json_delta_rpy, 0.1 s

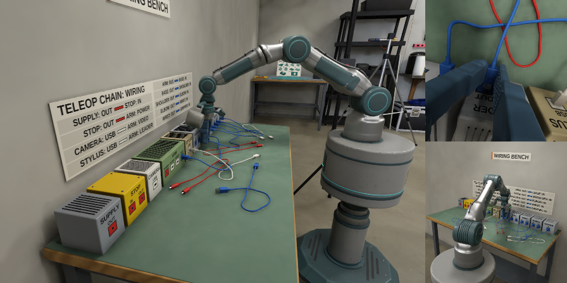R 649 373 861, 6 3 -100, -24 97 2, 15. Base. Camera 91 1285 1239, 46 -82 -34, -87 -49 0

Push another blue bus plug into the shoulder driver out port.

{"arm": {"position": {"x": 2.1, "y": 0.6, "z": 0.2}, "grip": 0.00}}
